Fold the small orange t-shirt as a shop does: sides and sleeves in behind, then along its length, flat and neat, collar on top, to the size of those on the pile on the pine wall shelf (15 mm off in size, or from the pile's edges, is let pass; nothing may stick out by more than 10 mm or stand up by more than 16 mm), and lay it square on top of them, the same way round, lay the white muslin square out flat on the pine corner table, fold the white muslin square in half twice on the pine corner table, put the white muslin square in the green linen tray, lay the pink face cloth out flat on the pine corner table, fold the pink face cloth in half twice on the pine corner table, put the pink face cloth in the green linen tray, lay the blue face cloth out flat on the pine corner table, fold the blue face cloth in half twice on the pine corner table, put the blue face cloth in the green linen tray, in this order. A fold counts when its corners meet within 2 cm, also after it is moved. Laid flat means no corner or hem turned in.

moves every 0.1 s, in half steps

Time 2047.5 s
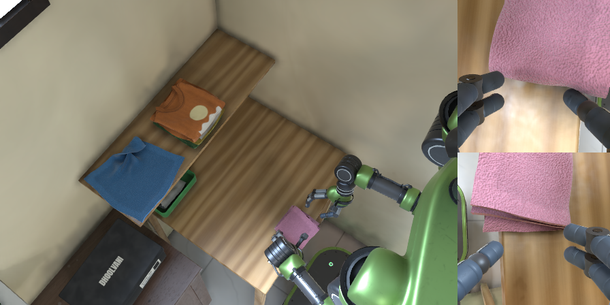C564 R559914393440579487428453551056t500463646i512535646m488536646e651845364 L531919364494583556574541447054t500536646i512465647m488465647e571849274

hold
hold
hold
R511494488503498508500 L500490494503500501500
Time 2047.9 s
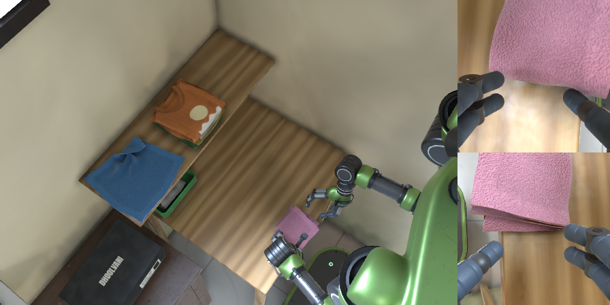C564 R559913393440579487428453551055t500463646i512535646m488536646e651845364 L531919364494583556574541447054t500536646i512465647m488465647e571849274

R519492476505496515500 L500480487506502504500
R524490466507496521500 L504474480511502507500
R525490462508496523500 L511472477513502508500
R519494462508496523500 L524476477517502511500
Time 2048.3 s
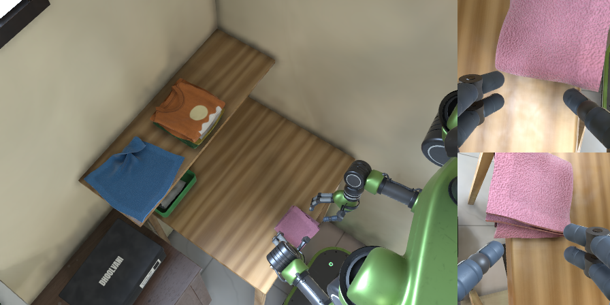C564 R562912389433573488432445548055t500463646i512535646m488536646e658841360 L531915362493580560573545448054t500536646i512465647m488465647e575848271

R515498463506496519500 L538480481517504513500
R507502466504494518500 L551486483518504515500
R505504466503496516500 L558488484520506514500
R502506470503496514500 L560494484520504514500
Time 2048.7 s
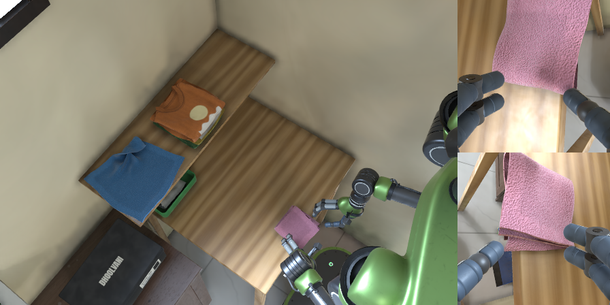C564 R564912383426566488437437545055t500463646i512535646m488536646e665838359 L539912359488572568567557452054t500536646i512465647m488465647e579844260

R503508472504496511500 L557498487520504514500
R500510477504496511500 L550504491518504515500
R502514480503498509500 L541510497515504514500
R499516485503498509500 L530516500512502511500
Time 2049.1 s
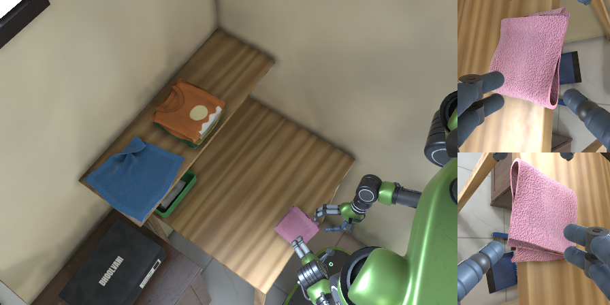C564 R564914379422562488440432542055t500463646i512535646m488536646e670836362 L546913358484565575561566456054t500536646i512465647m488465647e576839249

R498518488503498509500 L523520505510502509500
R499520490503498509500 L519524506510502509500
R499520492503498508500 L517524507510502509500
R500514494 L512518504
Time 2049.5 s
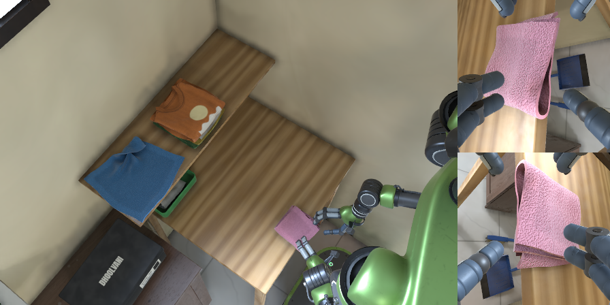C564 R564917378419558488443429541055t500463646i512535646m488536646e672835365 L549917359481560578557571459054t500536646i512465647m488465647e569838245

hold
R499502498501500502500
hold
hold
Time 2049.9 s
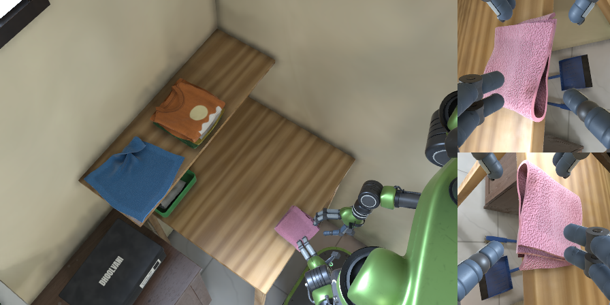C564 R564917377419557489443428540055t500463646i512535646m488536646e672835366 L550917359481559579557572460054t500536646i512465647m488465647e567838245

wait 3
R498500501
hold
hold
R499494509500502494500 L492494496495500498500
R501488516498504488500 L485486493491498492500
R502480525497504484500 L479480488488498489500
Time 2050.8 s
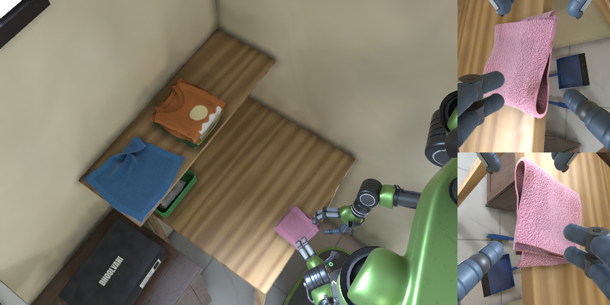C564 R564916379421560489442430541055t500463646i512535646m488536646e672836365 L549916358482561577558570458054t500536646i512465647m488465647e569838245

R503480527494506483500 L477478487488498489500
R499480528494506483500 L474480486487498487500
R493482530494506481500 L469482489487496487500
R486486534495506479500 L463486496485496486500
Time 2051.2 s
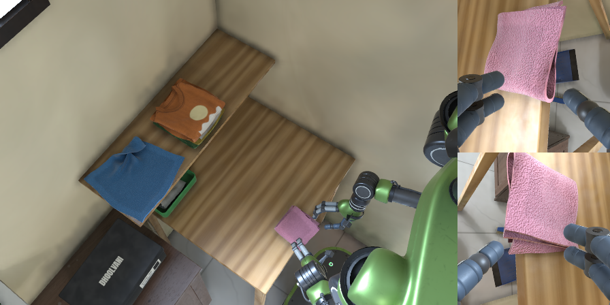C564 R563913383426567490436437545055t500463646i512535646m488536646e667837361 L545913356485568572563563455054t500536646i512465647m488465647e578839249

R475492538495504479500 L454490503482496485500
R465498541492504477500 L446494510482496485500
R458502544492504475500 L441498514480496484500
R457506542492504475500 L442502516480496486500
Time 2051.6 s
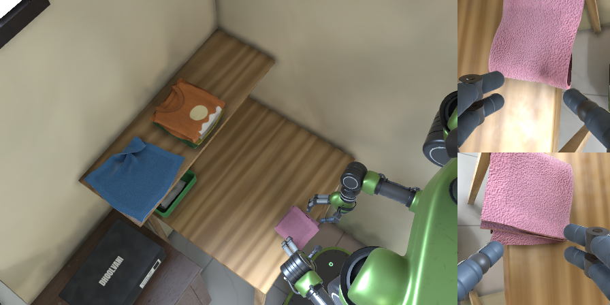C564 R559913389435575488430447549055t500463646i512535646m488536646e658843363 L537913357489575565569553450054t500536646i512465647m488465647e581843260

R458508539492504477500 L446506514482496485500
R466516531494504481500 L458512512485496488500
R473520520495504485500 L468518511486496490500
R482524508496502489500 L480522511
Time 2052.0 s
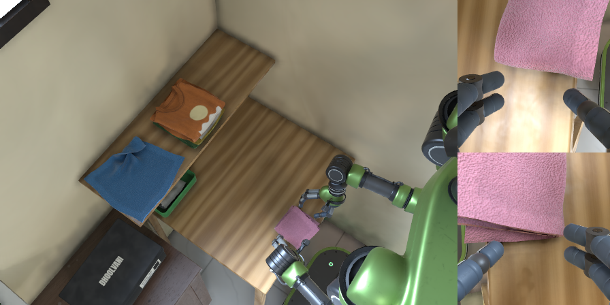C564 R553916394443581487427457552055t500463646i512535646m488536646e647847369 L530915359493581558573544448054t500536646i512465647m488465647e577847270

R487526500 L489524512492498496500
R492522494500500494500 L498522511
R491516492 L502518512
R496510493 L503512509497500499500
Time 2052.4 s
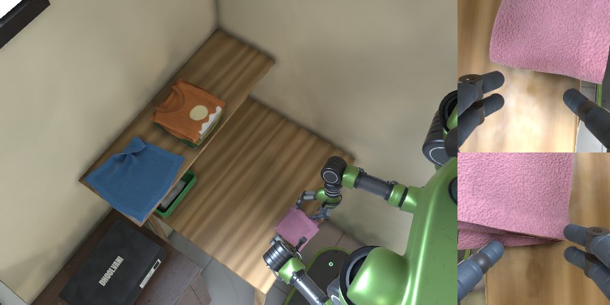C564 R552919394445583487425459552055t500463646i512535646m488536646e644849371 L529918361494583556574541447054t500536646i512465647m488465647e574849273

hold
hold
R499502498
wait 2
R499500496t500499500 L503498501
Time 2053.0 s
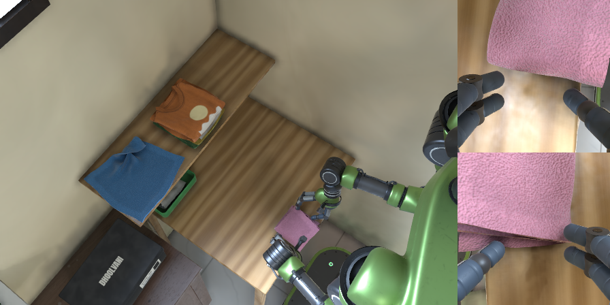C564 R551920393446583487425460552054t500464645i512535646m488536646e644849372 L530919361494583556574541447054t500536646i512465647m488465647e573849274

R496500493 L503498503
R494500489 L504498505
R494500487t500498500 L504500507
R494500487 L504500507
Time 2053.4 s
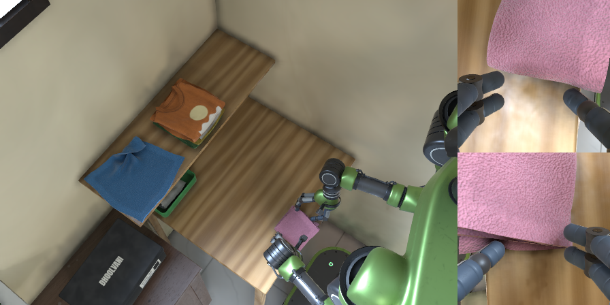C564 R551920392446583487425460552054t500464645i512535646m488536646e644849372 L530919362494583555574541447054t500536646i512465647m488465647e572849274

R494500487 L506500504
R494500487 L506500504
R494500489 L506500504
R494500489 L506498506
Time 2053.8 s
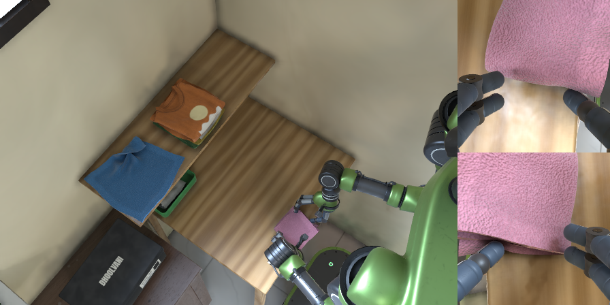C564 R550920390446583487425459552055t500463645i512535646m488536646e644849373 L531919363494583555574541447054t500536646i512465647m488465647e572849274

R494500489 L504498507
hold
hold
R505500502t500498501 L498500494
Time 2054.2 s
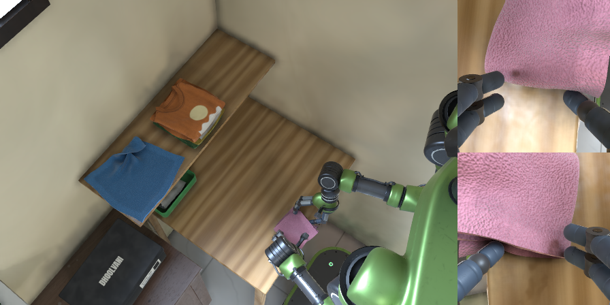C564 R549920389446583487425459552055t500463645i512535646m488536646e644849374 L531919364494583556574541447054t500536646i512465647m488465647e571849274

R510500509 L494498489
R515500514 L492498484
R517500518 L490498482
R519500519t500499500 L489498480
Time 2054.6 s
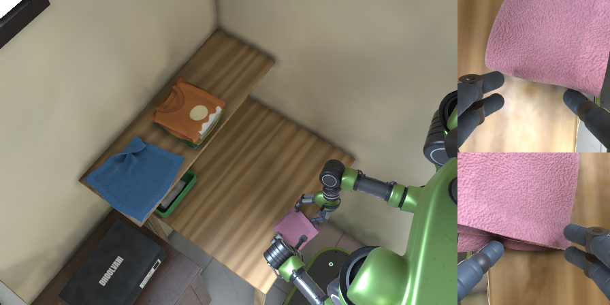C564 R551919391446583487425459553056t500463646i512535646m488536646e645849373 L530919362495583556574541447054t500536646i512465647m488465647e572849274

R519498519 L491496480
R523486511501500504500 L498486482503500503500
R526472502501500510500 L506476481508502506500
R531462492502498512500 L513466481511502507500
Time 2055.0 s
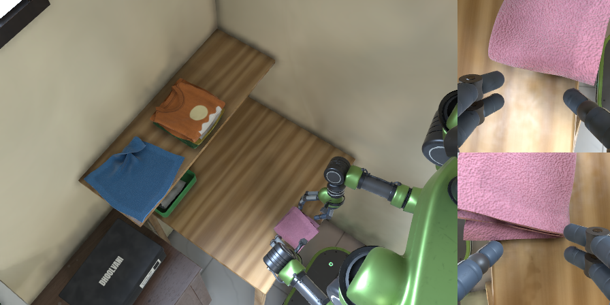C564 R554917393444581487426457552056t500462646i512535646m488536646e646848370 L529916359493582558574543448054t500536646i512465647m488465647e575848272

R532458489503498514500t500501499 L515464482511502507500
R524468490 L512472485508502506500
Rt500501500
hold
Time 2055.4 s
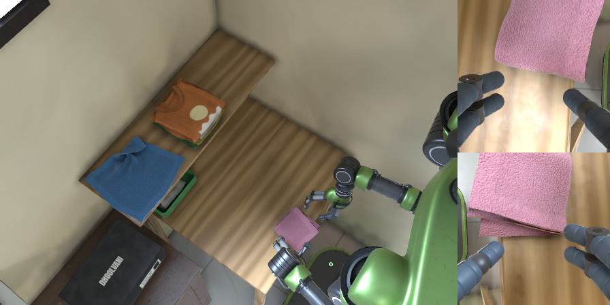C564 R558912391440579487428453551055t500463645i512535646m488536646e652845366 L531912357492579561572547449054t500536646i512465647m488465647e579846268

hold
hold
hold
hold
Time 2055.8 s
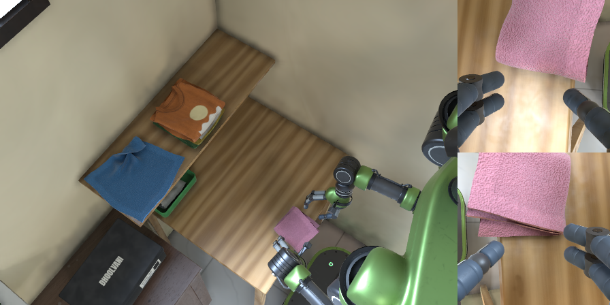C564 R558912392440579487428453551055t500463646i512535646m488536646e652845365 L531912357492579561572547449054t500536646i512465647m488465647e579846268

hold
hold
R502500499
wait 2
R509498482503496509500 L519498500506500504500
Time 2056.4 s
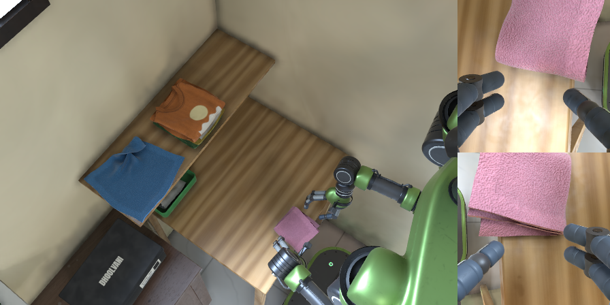C564 R558912391440579487428453551055t500463646i512535646m488536646e652845365 L531912357492579561572547449054t500536646i512465647m488465647e579846268

R514498468504494518500 L539498497514502510500
R522498452505492526500 L555496494517504513500
R522496448506492530500 L561494492520506516500
R523498450506492530500 L557496493520506516500
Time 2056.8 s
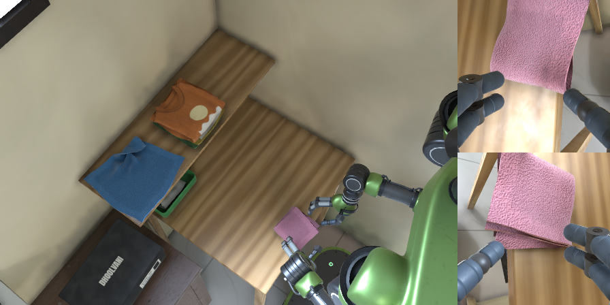C564 R560912386432572487432444548055t500463646i512535646m488536646e660841363 L538912356488573567568555451054t500536646i512465647m488465647e581843259

R521500455505492526500 L551500495520504514500
R515508463505494521500 L544508498517504513500
R509514470504496518500 L534512501515502512500
R505520477503496514500 L527520504512502511500
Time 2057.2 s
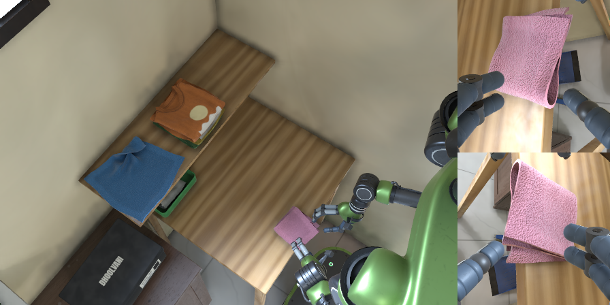C564 R563913379423562486439434543055t500463646i512535646m488536646e669837363 L546913356484565574562566456054t500536646i512465647m488465647e578838249

R501522483502496512500 L521524506510502511500
R500524487501496510500 L518526504510502509500
R498524488503498509500 L516526505510502509500
R497518492502498506500
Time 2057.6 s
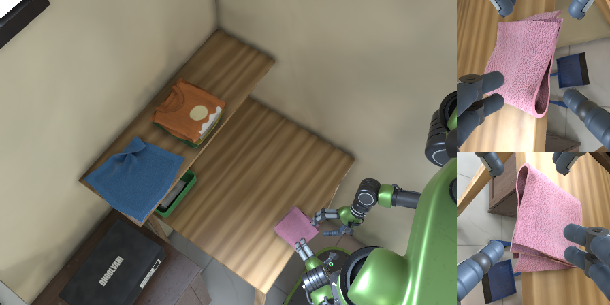C564 R562916376420558485442430541055t500463646i512535646m488536646e670836365 L548916357481560578558571459054t500536646i512465647m488465647e572837245

hold
hold
L500502500
hold
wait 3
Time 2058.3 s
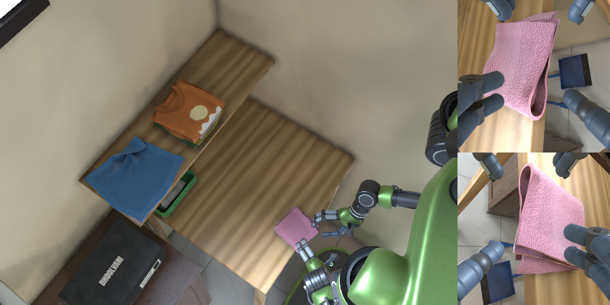C564 R562917376419557485442429541055t500463646i512535646m488536646e671836366 L549917357481559578557572460054t500536646i512465647m488465647e570837244

hold
R498500501 L499500503
hold
hold
L500500500
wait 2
R499508503501500502500 L497508497501500502500
R499518503 L492516494504500505500
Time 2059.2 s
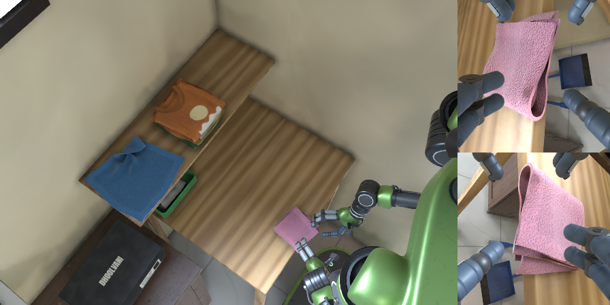C564 R562918376419557485442429541055t500463646i512535646m488536646e670837366 L549917357481559579557572460054t500536646i512465647m488465647e570838245

R499524504 L489522493504500507500
R498526505499498503500 L487524492504500507500
R498528505499498503500 L487524492504500507500
R496526506501498504500 L485524494504500507500
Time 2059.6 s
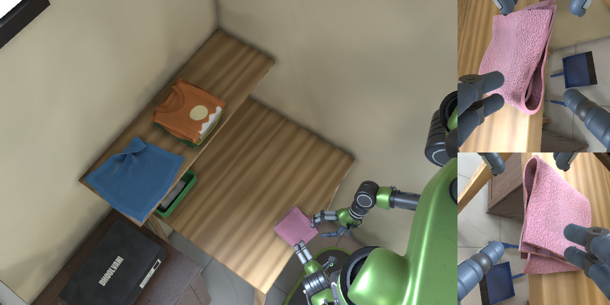C564 R562921377419556484443429541055t500463646i512535646m488536646e668838365 L547921356479556580554575462054t500536646i512465647m488465647e572838245

R492520507 L481518500504500507500
R485510511503502503500 L475510506
R480504515505502502500 L470504512503500503500
R476500517506504504500 L468500513503500503500
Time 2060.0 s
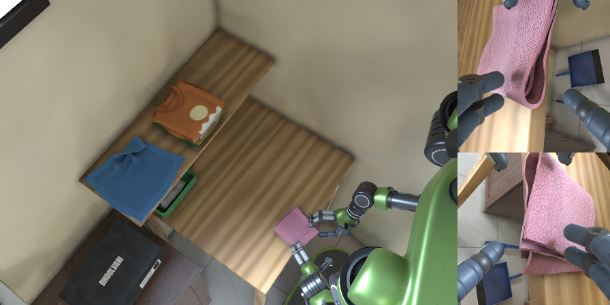C564 R560924378418555485444427540055t500463646i512535646m488536646e666839365 L543923357477554581552577463054t500536646i512465647m488465647e575838248

R476500517508504504500 L469500515
R476498517 L469498515501500504500
R480490511507504502500 L477494512
R484480503507504502500 L484490508501500502500
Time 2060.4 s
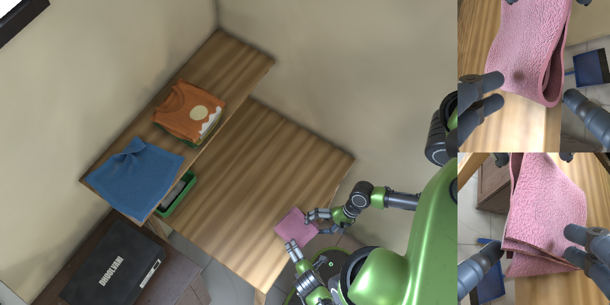C564 R557924381417554488446425538055t500463646i512535646m488536646e665840367 L539923359476552582550579464054t500536646i512465647m488465647e579840252

R489472498508504504500 L491486505
R490468495508504504500 L495482504
R492466494508504504500 L497482503
R492466494506506504500 L496482501
